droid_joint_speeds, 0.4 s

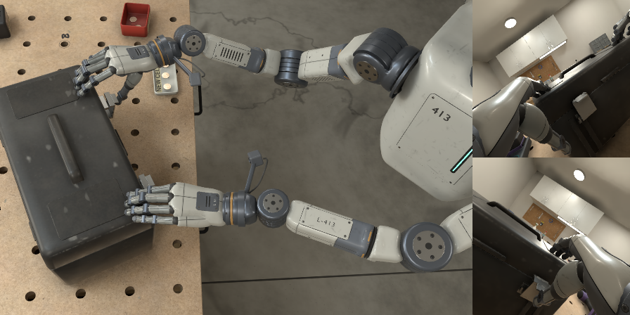R joints -10 39 54 91 68 -38 -31, 410 -605 1058, 66 -27 -70, 65 -26 71, 86, tips 15 -6 125, 21 94 126, 4 95 125, -12 95 122, -27 84 109. L joints 70 -19 -89 52 -10 -20 89, 512 -336 1047, 39 -58 -71, -50 51 -70, 96, tips 15 12 123, 21 -106 124, 4 -108 125, -13 -107 121, -28 -104 102. Torso joints 628. Camera 775 -10 1908, -44 -28 -85, -65 76 9

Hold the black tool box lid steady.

[0.01, 0.01, 0.00, 0.00, -0.01, 0.00, 0.01, 0.14, 0.000, 0.000, 0.000, 0.000, -0.005, 0.000, 0.000, -0.009, 0.000, 0.000, -0.021, 0.000, 0.000, -0.008, 0.002, 0.00, 0.00, 0.00, 0.00, 0.00, 0.00, 0.00, 0.07, 0.000, 0.000, 0.000, 0.000, 0.000, 0.000, 0.000, 0.003, 0.000, 0.002, 0.001, 0.000, 0.000, 0.000, 0.000, 0.000]
